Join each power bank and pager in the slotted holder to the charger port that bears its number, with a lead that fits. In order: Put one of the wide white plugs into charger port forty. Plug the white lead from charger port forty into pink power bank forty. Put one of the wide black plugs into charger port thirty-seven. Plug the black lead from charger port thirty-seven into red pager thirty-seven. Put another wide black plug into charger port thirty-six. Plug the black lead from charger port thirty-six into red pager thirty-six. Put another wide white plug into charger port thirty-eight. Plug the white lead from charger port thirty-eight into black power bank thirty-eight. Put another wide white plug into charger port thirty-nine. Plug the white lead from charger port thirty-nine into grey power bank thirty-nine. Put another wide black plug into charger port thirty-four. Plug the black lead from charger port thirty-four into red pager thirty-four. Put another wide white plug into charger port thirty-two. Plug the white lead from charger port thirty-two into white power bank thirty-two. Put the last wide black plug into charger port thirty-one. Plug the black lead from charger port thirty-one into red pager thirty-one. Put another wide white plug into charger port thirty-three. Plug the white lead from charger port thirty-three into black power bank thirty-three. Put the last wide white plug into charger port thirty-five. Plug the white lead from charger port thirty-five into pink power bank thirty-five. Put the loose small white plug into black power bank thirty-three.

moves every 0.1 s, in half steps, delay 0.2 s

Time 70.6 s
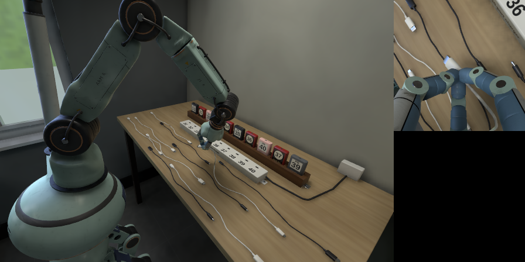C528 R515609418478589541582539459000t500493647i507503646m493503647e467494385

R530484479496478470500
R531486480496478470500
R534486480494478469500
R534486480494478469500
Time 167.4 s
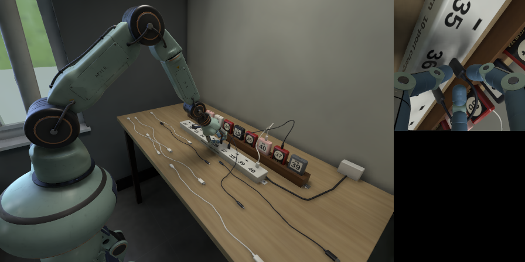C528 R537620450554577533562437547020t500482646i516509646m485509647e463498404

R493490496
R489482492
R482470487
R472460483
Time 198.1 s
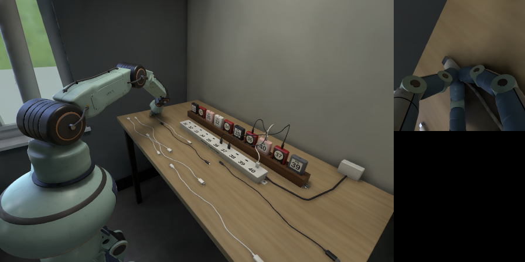C528 R429634559458571557542571443002t500491647i509502646m491502646e433545453

Rt500510495i490497495m510497495
hold
hold
R499510501
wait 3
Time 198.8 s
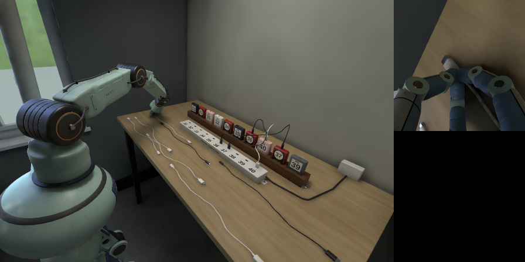C528 R429634560458570557542571444000t500492648i507501647m491502647e433545453

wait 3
R499504501
R499496501
R499488501
R499478499
R499466499
R500456500
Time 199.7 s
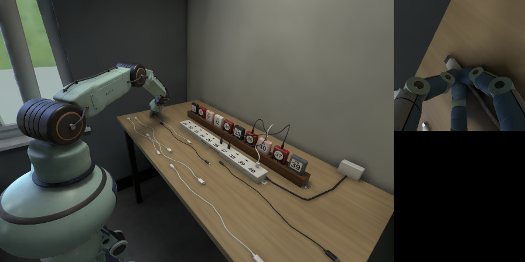C528 R429632560458571557542571443000t500494647i507503647m493503647e433543453

R500452500t500508496i490495494m510495495
R500452500t500509495i489494493m511494494
R500468500t500510494i488493492m512494493
Rt500511494i487493492m512493492
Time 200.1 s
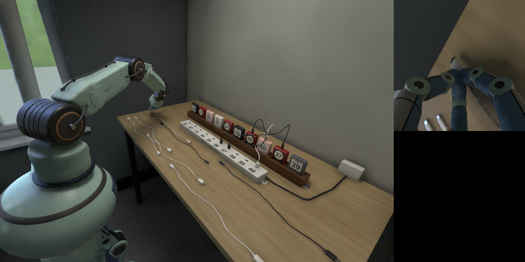C528 R429623560458571557542571443000t500494647i506504647m493504647e433537452

Rt500510495i488493493m511494493
Rt500507497i492495496m508496496
hold
Ri492495495
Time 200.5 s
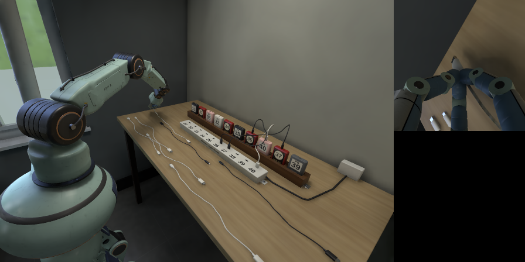C528 R429620560458571557542571443000t500494647i506504647m494504647e433535451

Rt500508496i490494494m509495495
R500506500t500509495i489494493m510494494
R500532500t500510494i488493492m511493493
R500558500t500511494i487492492m512493492
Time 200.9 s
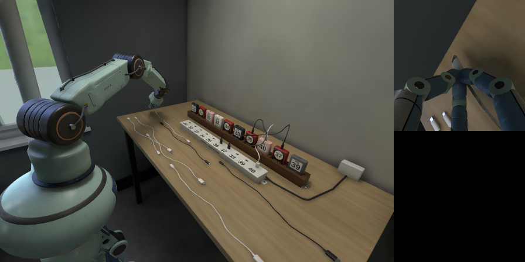C528 R429621560458571557542571443000t500494647i506504647m493504647e433535451

R501558501t500512494i486492491m513492492
R500544500t500512493i485491490m514492491
R500526500t500513492i484491489m515491490
R500516500t500509495i490494493m510494494
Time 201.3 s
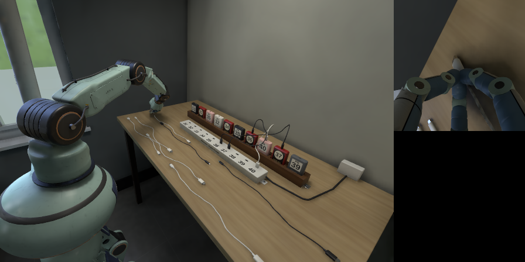C528 R429631560458571557542571443000t500494647i506504647m494504647e433541452

R500510500t500507497i492495496m507496496
Rm507496496
Rt500508496i491495495m508496496
Rt500509495i490494494m510495495
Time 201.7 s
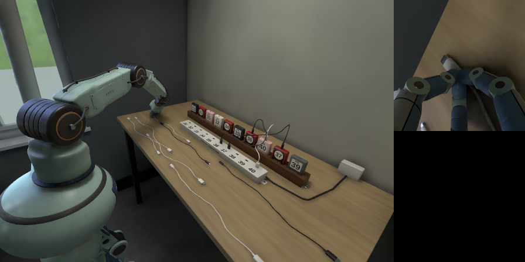C528 R429634560458571557542571443000t500494647i506504647m494503646e433544453

Rm510495494
Rt500505496i494496495m506497496
Rt500497498i501501498m499501498
Rt500492499i506504499m494504500
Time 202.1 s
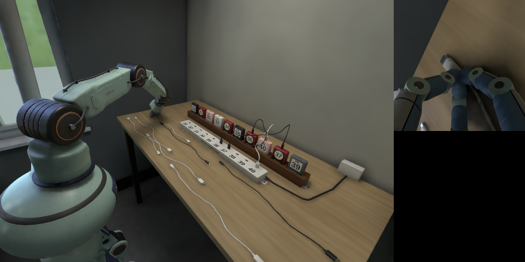C528 R429634560458571557542571443000t500494647i506503647m494503647e433544453

Ri507504500m493505501
Ri507505501
Ri506505502m494504502
Ri505504502m495504502
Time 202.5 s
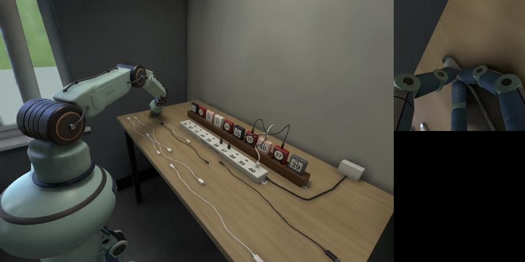C528 R429634560458571557542571443008t500486646i510505645m490505645e433545453

R500504500i504504502m495504502
Ri504504502
Rm496504502
Ri504505502m496505502
Ri504505502
R500508500i504505503
R500512500i504505503
Rm496506502
Ri505506504m496507503
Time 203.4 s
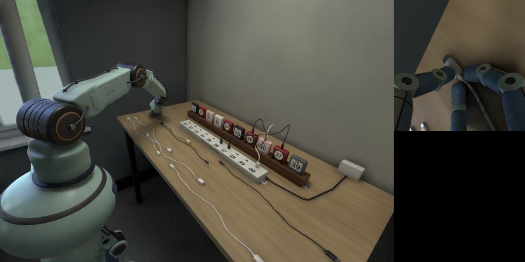C528 R429634560458571557542571443012t500486646i513506646m487506646e433545453

Ri505507503
Ri505508504
R497510500m497508504
R493508504
R490506507i506509503m497509503
Ri505508503
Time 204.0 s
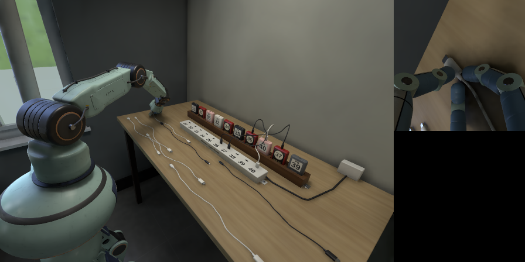C528 R429633560458571557542571443013t500486646i513507646m487506647e433544453

R494514506i505507503
Rm495507503
hold
Rm495507503
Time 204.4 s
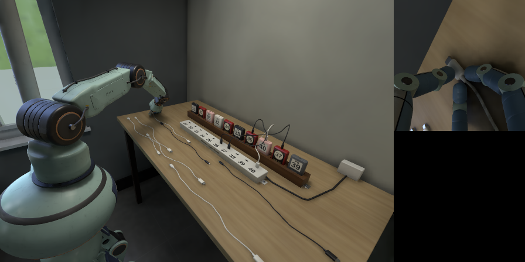C528 R428633560458571557542571443014t500486646i514508647m488508646e433545453

Ri504507503
Rt500504501i498501502m502501502
Ri496499501m503498501
R497514503t500505500i495498500m504498500
R497512503t500506500i494499500m505498500
Rt500506499i495500500m505500500
Rt500501499i497501500m500503500
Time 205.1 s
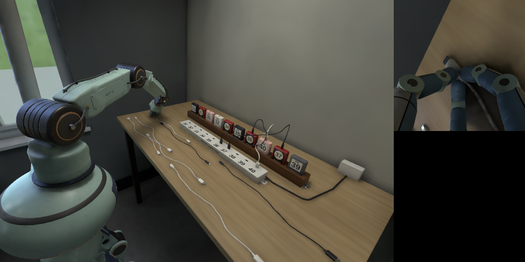C528 R428634561458571557542571443004t500489647i510503646m491503646e433546453

Rt500508496i491498496m509498496
hold
Ri491498496
hold
R499510501
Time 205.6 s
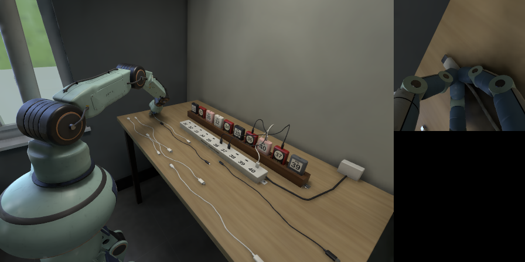C528 R428634561458570557542571444000t500491647i508501647m492501646e433546453

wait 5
R497508500
R497502500
R499494501
R499486501
R499476501
R500466500
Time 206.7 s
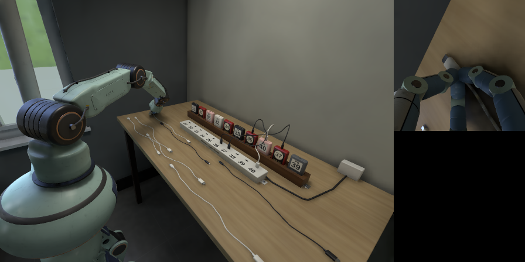C528 R428634561458571557542571443000t500493647i507503647m493503647e432545453

R500458500
R500452500
R500454500
R500468500
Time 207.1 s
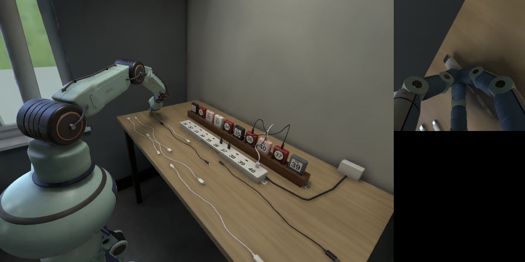C528 R428627561458571557542571443000t500493647i507503647m493503647e432540452

hold
hold
hold
R525490466497494486500
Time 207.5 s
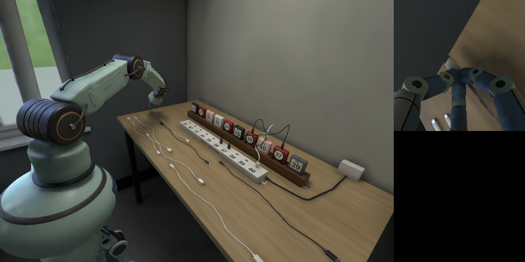C528 R428620561458571557542571443000t500493647i507503647m493503647e432535451

R549480433494488472500
R557472419494486466500
R555476419494486466500
R556476420495486465500
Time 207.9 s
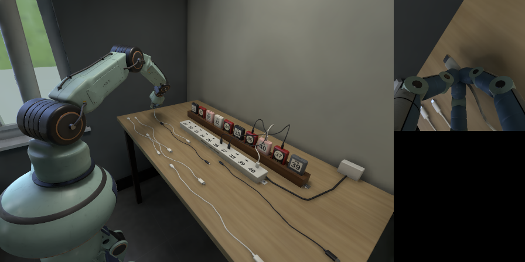C528 R436617549467578552557561445000t500493647i507503647m493503647e434523446

R556478420497484466500
R556476420496482468500
R556476420494482466500
R557476419494482466500
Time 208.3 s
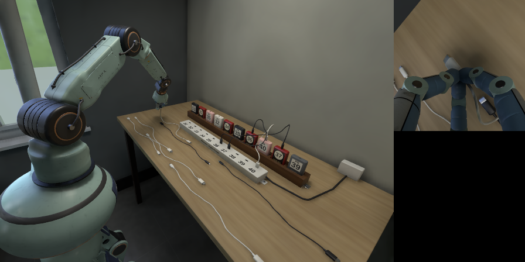C528 R447613534479585548574546450000t500493647i507503647m493503647e435510439

R557478419496482468500
R559480420496480468500
R560482422494480469500
R560484422494480469500
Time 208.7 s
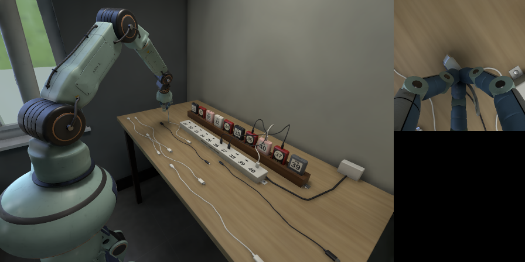C528 R459608517495590544588525460000t500493647i507503647m493503647e436498429

R563486419493480468500
R563490419493480468500
R564492420493480470500
R566492419491478469500
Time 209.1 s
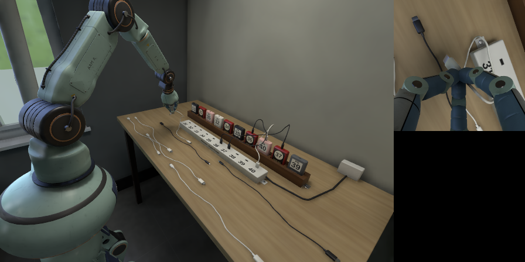C528 R475604497511591541597499476000t500493647i507503647m493503647e437488417

R566490416490478470500
R564490417491480472500
R567492417491480472500
R567492417488480472500
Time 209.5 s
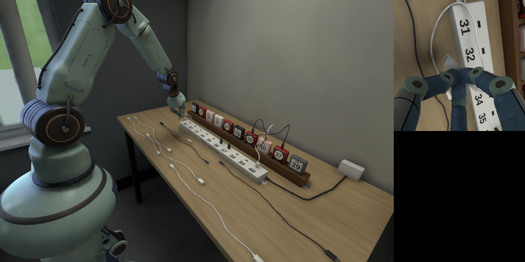C528 R487603482523590538597479490000t500493647i507503647m493503647e438484410

R569492416488482472500t500507496i492496495m508496495
R567492417488482475500t500508496i491495495m509495495
R569490416490482476500t500509496i490495494m510494494
R570490417490482476500t500509495i488494493m511494493
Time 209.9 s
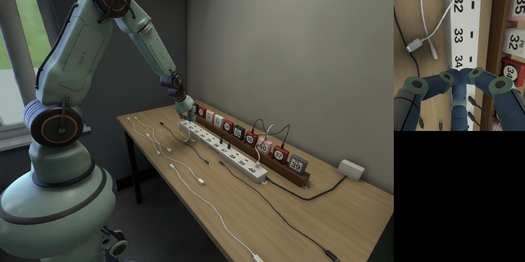C528 R501601464535586536591460507000t500493647i507503647m494503646e440481402

R572490416489484477500t500510494i487493492m512493492
R573492417489484477500t500511494m513493492
R576496420489484477500t500505498i494497497m506497497
R580508430487486479500t500503498i496498498m504498498
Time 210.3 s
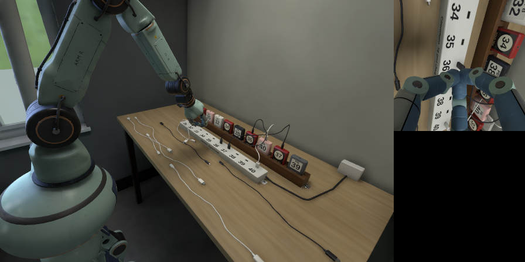C528 R516599447545582535581446522000t500494646i506503647m494503646e443479395

R586518441487486482500t500503498
R589534455489488486500
R592546467491490489500i495498497
R590552477493492490500
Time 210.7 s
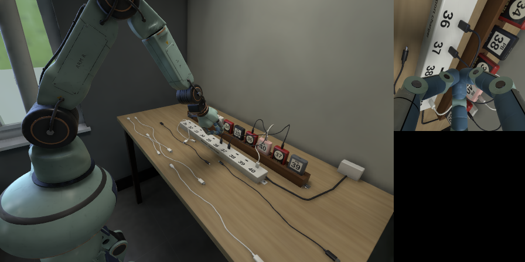C528 R533602433553578534569437536000t500493647i507503647m493504647e451482390

R583550484494492489500
R551532491
R518512498
hold
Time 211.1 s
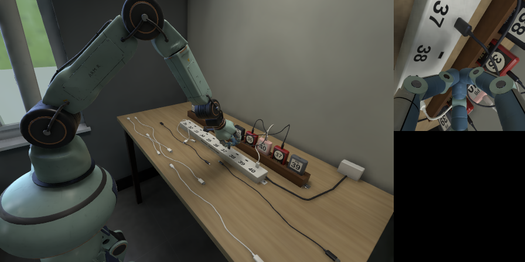C528 R551612428556576534562435544000t500493647i507503647m493504647e466494390

hold
R500500500m504498498
hold
R484492490500506503500t500502498i497499498m503499498
R457478472500518511500t500495499i503503499m496503499
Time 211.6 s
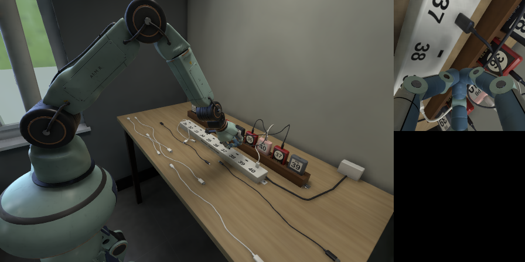C528 R552613428556575534562434543000t500493647i507503647m493504647e468496391

R439470468503526517500t500487500i510507500m489507500
R435476484504528521500t500486500i512508500m488508500
R436486505504528521500i510506501
R438494523504528521500t500496500
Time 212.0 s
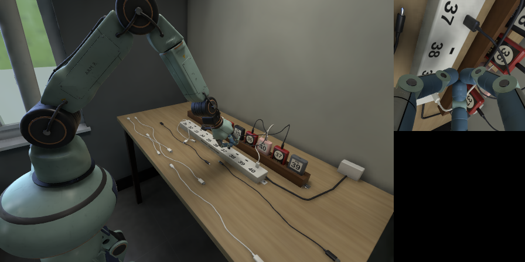C528 R545609423555579528571438535008t500487646i510506646m490506646e462489389

R438500534506528523500i502501500m498500500
R439504541504528524500
R441504546503528523500
R440506547503528523500
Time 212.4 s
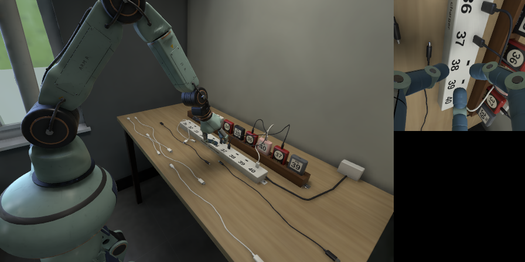C528 R529607427545587520587452514029t500477646i519511646m481511646e453484392

R442506547503528523500
R442506547503528523500
R444508549503528523500
R445512550502526521500
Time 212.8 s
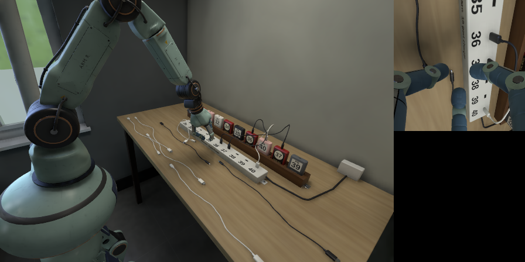C528 R518608436535592514594465496029t500477646i519511646m481511646e450483396

R448518553499526521500
R452526554497528523500
R457536558497528523500
R459548564497526523500
